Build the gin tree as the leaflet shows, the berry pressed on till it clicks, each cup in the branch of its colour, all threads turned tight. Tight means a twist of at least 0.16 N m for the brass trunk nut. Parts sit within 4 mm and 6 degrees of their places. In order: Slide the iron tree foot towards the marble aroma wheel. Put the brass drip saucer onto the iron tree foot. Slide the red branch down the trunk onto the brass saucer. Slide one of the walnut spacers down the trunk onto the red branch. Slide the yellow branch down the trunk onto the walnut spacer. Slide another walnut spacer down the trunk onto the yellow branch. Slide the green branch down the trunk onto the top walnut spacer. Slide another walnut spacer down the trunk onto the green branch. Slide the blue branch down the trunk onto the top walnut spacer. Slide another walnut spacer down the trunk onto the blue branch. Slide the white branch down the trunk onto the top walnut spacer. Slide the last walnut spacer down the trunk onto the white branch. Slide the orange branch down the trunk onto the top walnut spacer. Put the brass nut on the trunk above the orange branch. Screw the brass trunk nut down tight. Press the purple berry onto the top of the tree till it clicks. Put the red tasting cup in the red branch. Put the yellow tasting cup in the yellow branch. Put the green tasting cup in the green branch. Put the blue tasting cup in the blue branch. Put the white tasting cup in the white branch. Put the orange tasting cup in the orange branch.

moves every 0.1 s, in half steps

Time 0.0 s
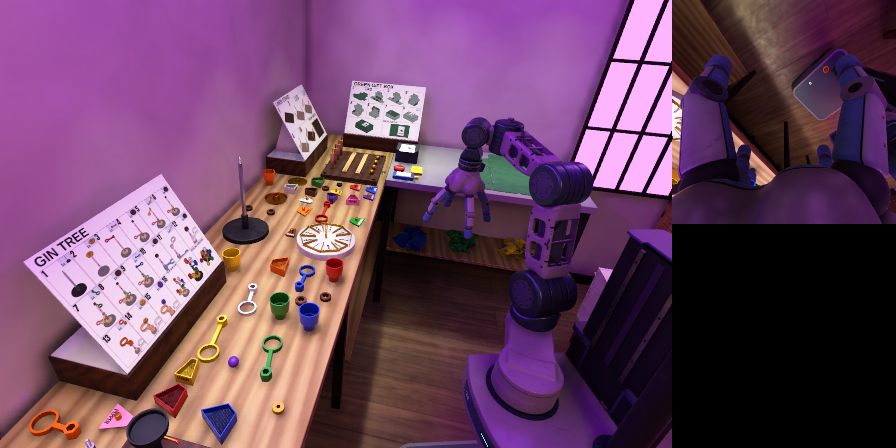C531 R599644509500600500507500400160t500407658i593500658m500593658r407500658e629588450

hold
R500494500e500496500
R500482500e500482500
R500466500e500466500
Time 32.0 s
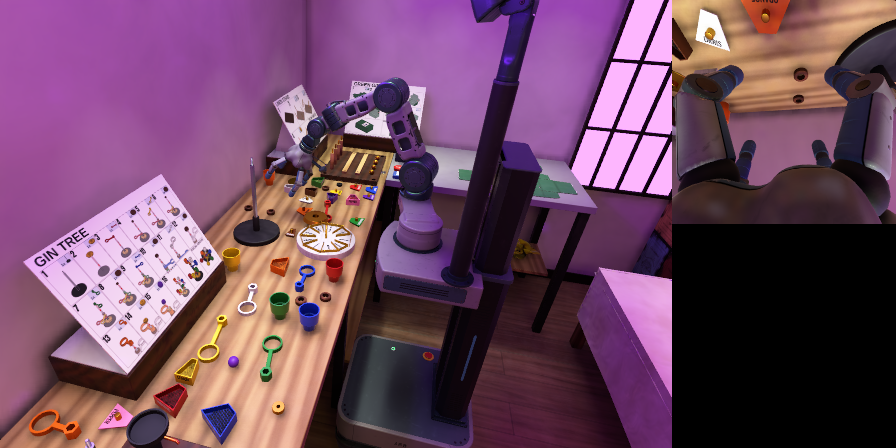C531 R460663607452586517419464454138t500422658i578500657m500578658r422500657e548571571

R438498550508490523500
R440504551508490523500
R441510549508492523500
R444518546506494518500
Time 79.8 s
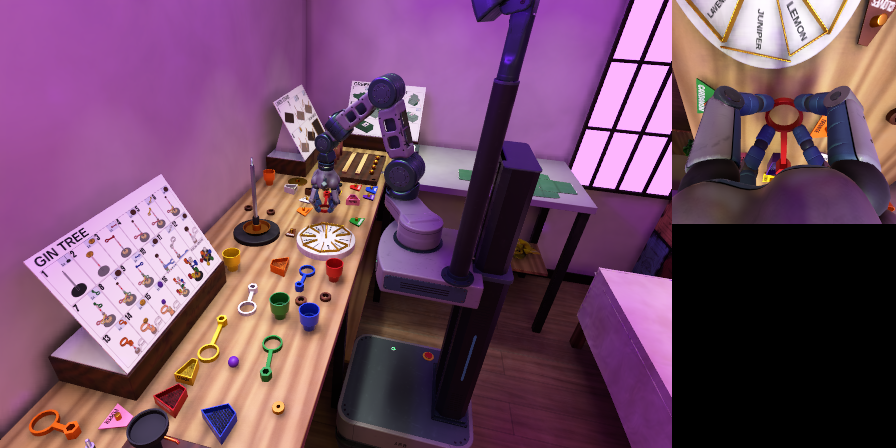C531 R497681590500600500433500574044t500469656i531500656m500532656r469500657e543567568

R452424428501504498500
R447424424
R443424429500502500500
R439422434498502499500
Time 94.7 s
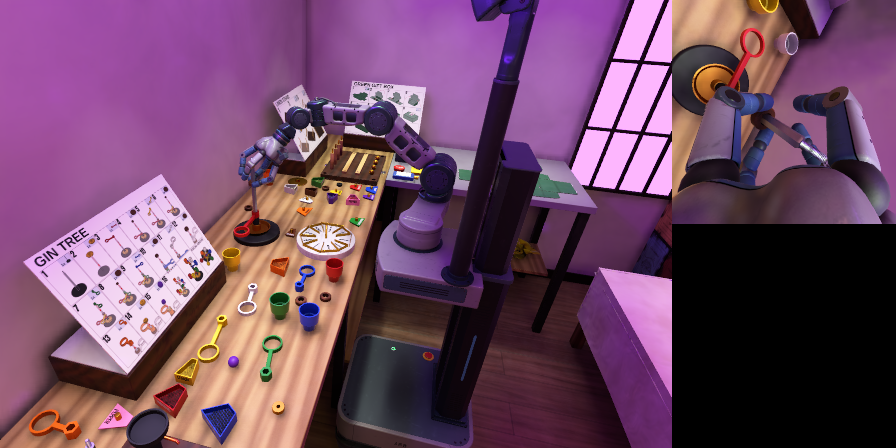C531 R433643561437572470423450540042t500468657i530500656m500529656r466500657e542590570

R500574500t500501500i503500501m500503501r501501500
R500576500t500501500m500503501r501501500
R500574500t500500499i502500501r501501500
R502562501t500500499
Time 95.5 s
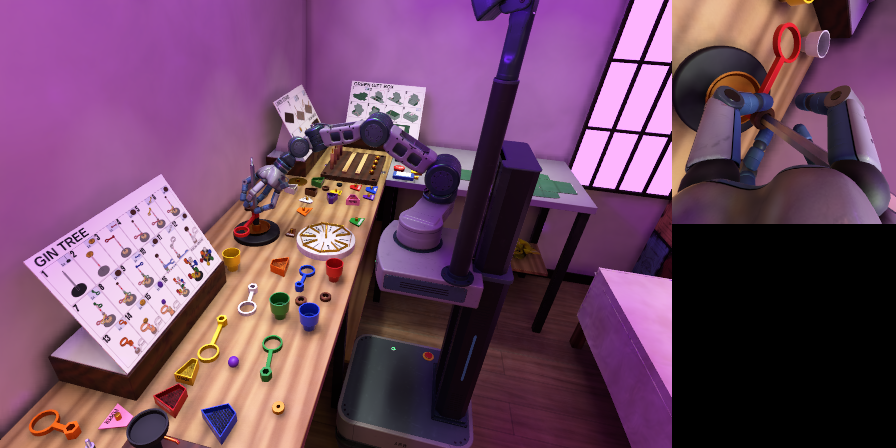C531 R433667561437572470423450540044t500468657i532500657m500531656r465500657e539599570

R500502500501502498500i494500498m500494498r509501497e499506497
R500500500t500503500i499500500m500499500r505501499e501498498
Rt500502500i503500501m500503501r503501499
Rt500501499i505500501m500505501r502501499
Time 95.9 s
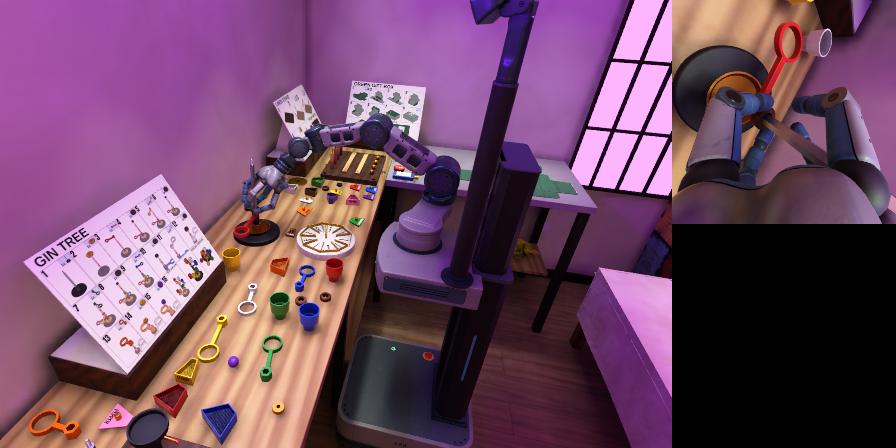C531 R433667561438572470423450541039t500468658i528500656m500526655r466500657e539599570

Rt500501499m500505501r501501499
Rt500501500i501500500m500501500r501500500
Rt500500501i497500499m500497499r501500500
Rt500498500i499500499m500499499r498500500
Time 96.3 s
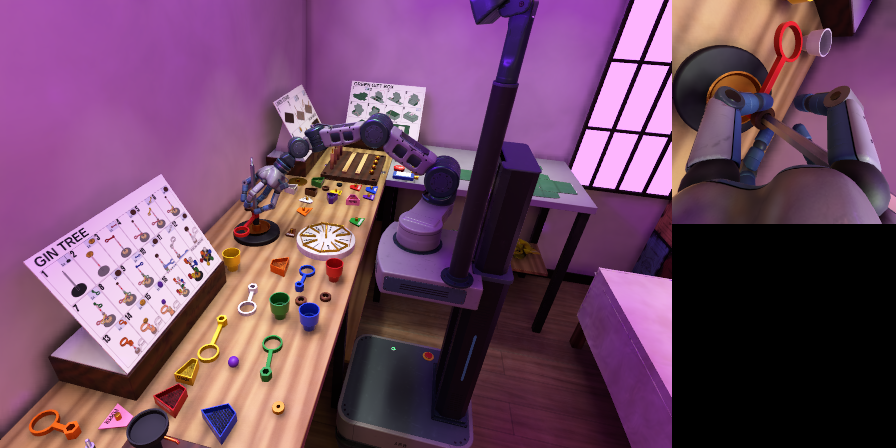C531 R433667562438572470423450541043t500467658i531500656m500529656r465500657e539599570

Rt500496500i502500500m500502500r496500500
Rt500490500i510500501m500511501r490500500
Rt500490499i511500501m500512501r490500500
Rt500494499i509500501m500510501r496500500
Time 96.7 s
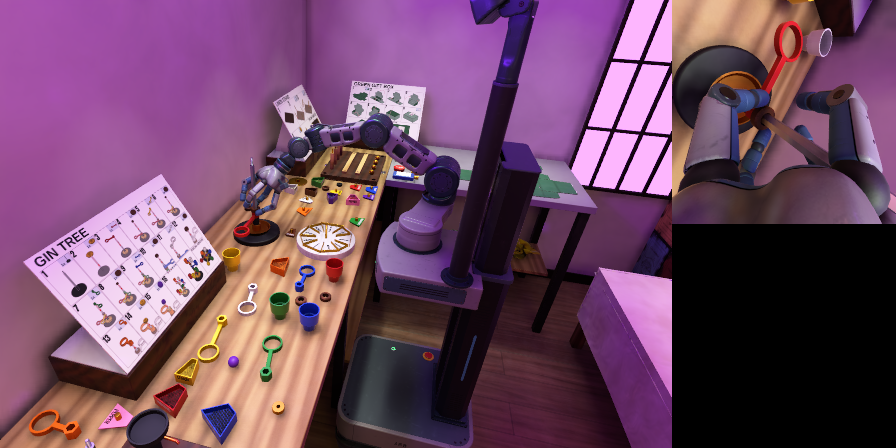C531 R433667562438572470423451541058t500459658i537500656m500536656r458500657e539599570

Rt500499500i505500501m500506501
R507498503i503500501
R521494511m500502501
R544486520
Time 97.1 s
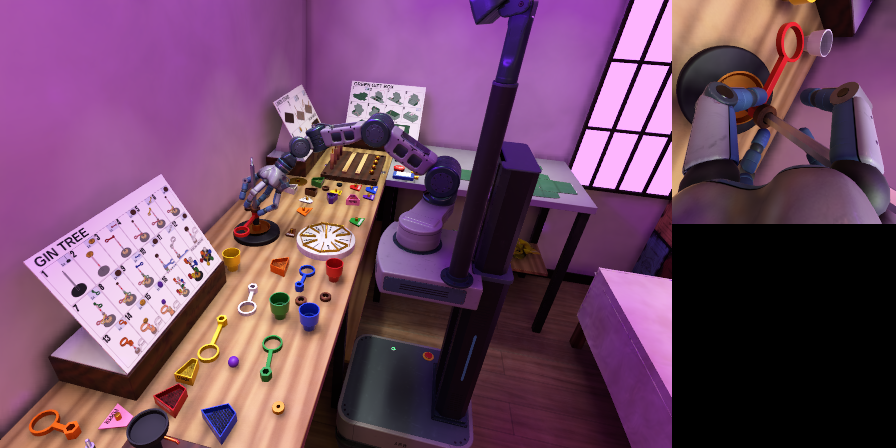C531 R435667562438572470423450541065t500458658i542500657m500542657r457500657e541598570

R567478528
R585464524
R597448516497502497500
R605438507495504496500e591448475
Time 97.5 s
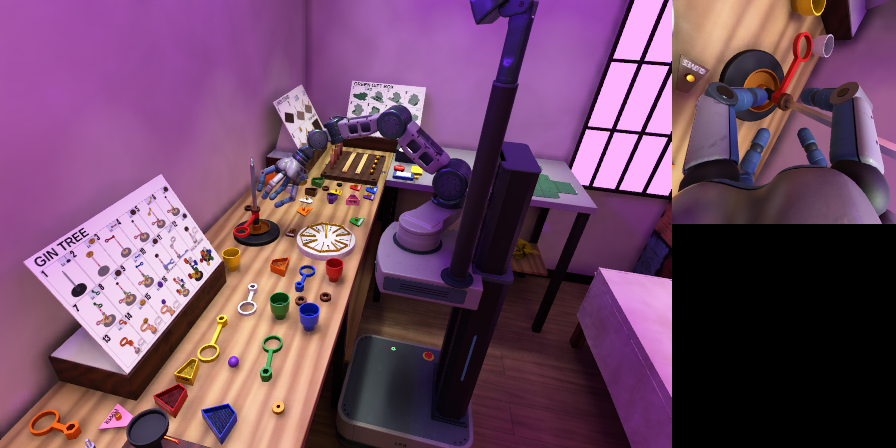C531 R452660567437572471424451542066t500458658i542500657m500542658r457500657e555590569

R607436503495504496500e593448469
R606434494497506492500
R602432484495508487500
R575440455494514478500
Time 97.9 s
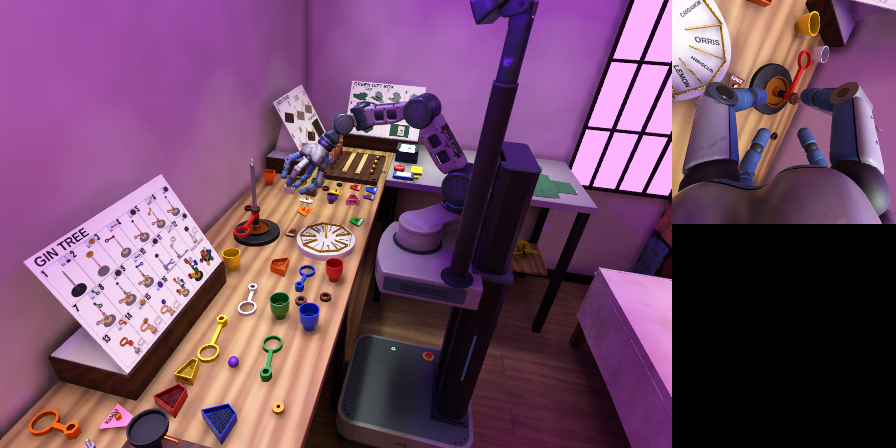C531 R471648567438574472424454547066t500458658i542500657m500542658r457500657e575578560

R532454418495522465500e522450457
R485474394496528457500e479466472
R453492390496532457500e438486487
R435504391499530461500
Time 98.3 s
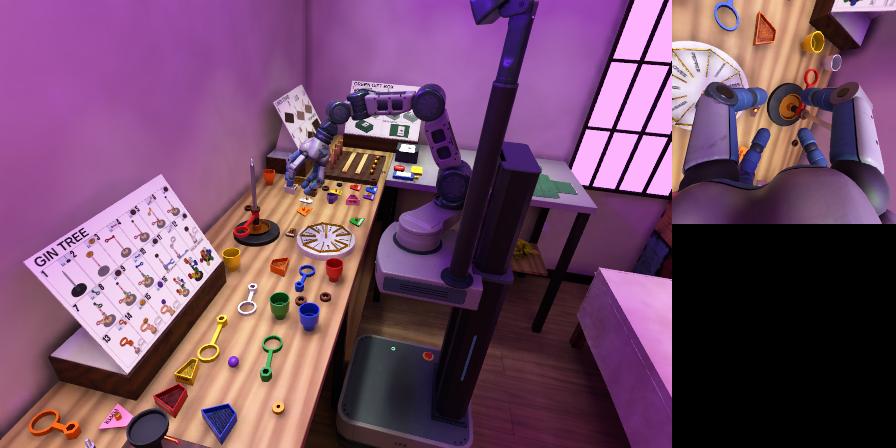C531 R474640547456587479426478563066t500458658i542500657m500542658r457500657e573571554

R425512393502528464500
R420518395504528469500
R424522395504526474500
R430524393505524476500e373550452
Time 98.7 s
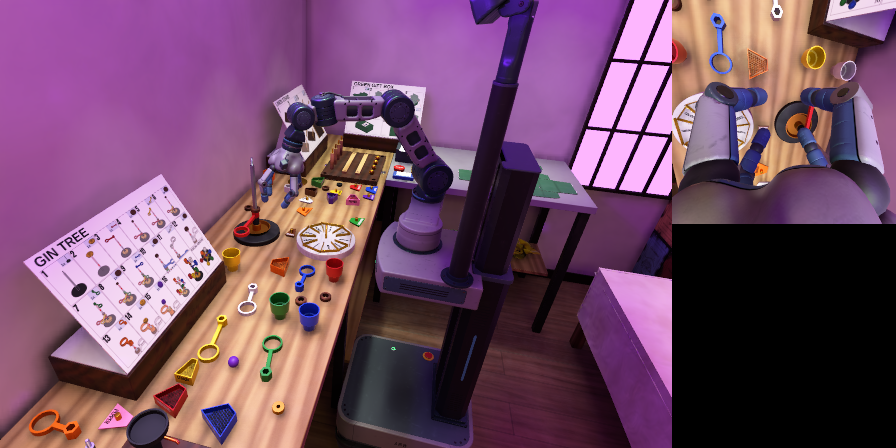C531 R459643526474596487437493577066t500458658i542500657m500542658r457500657e546577550

R434528393507520479500
R442530389505518483500
R447532387504518484500
R453534388505516487500
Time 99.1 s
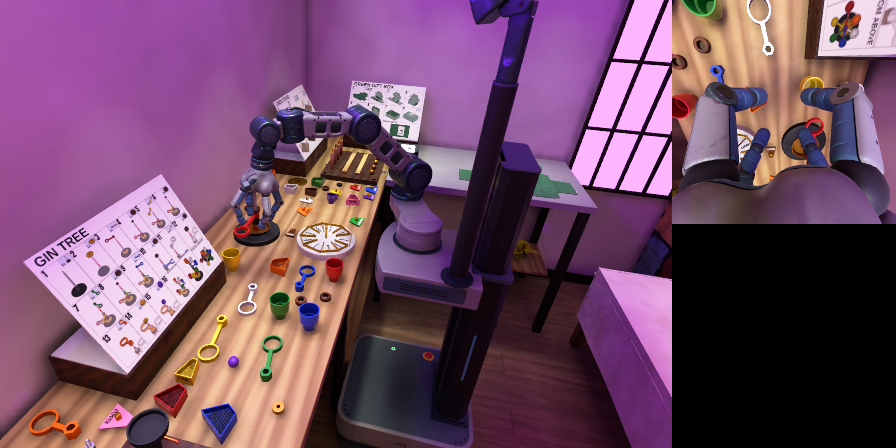C531 R447650503488599494448499586066t500458658i542500657m500542658r457500657e520587537

R457536385505512489500
R461538384504510491500e419548414
R466538384505510493500
R470540384504510495500
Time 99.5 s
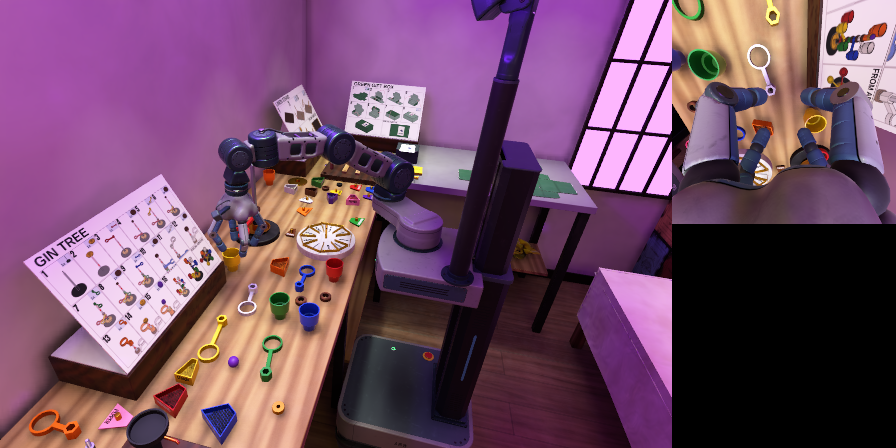C531 R439656482495600497455500589066t500458658i542500657m500542658r457500657e502596519

R473542383502508496500
R475540383502506496500
R479540383501504498500e457552404
R482542382501504498500
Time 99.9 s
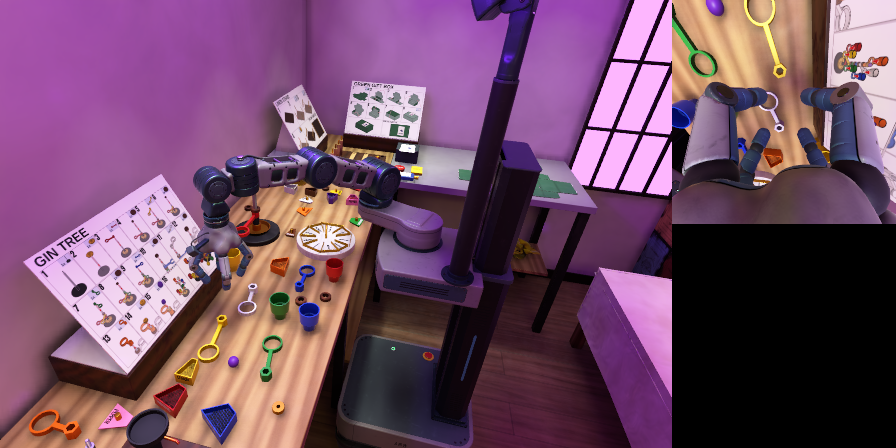C531 R433666454500600500461500592066t500458658i542500657m500542658r457500657e490607499

R484544383500504500500
R485540385
R489540390499502502500
R491534407e494498415
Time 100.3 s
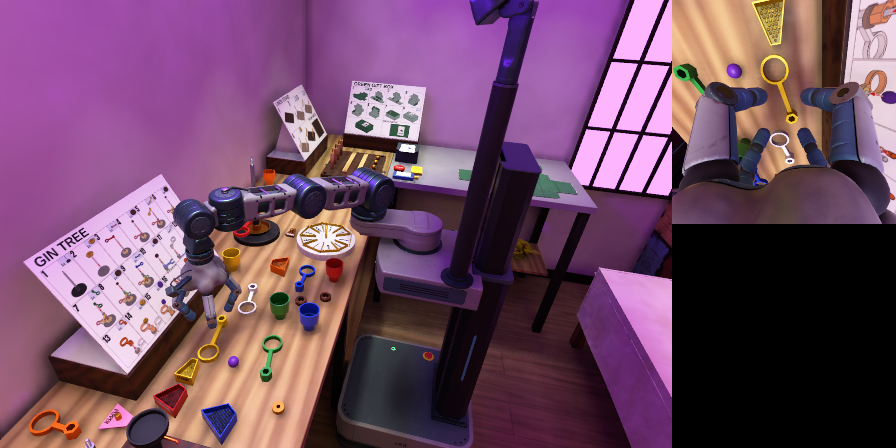C531 R430675430501600501464500593066t500458658i542500657m500542658r457500657e484617477

R494524435e501484440
R497510466e505486467
R498504488e502494486
Re501496498
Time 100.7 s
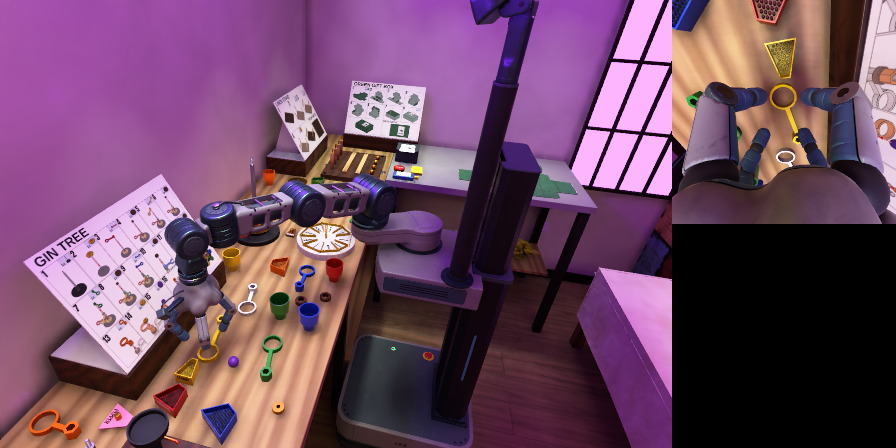C531 R429678421500600500464500593066t500458658i542500657m500542658r457500657e484615468

hold
hold
R500512500
R500526500
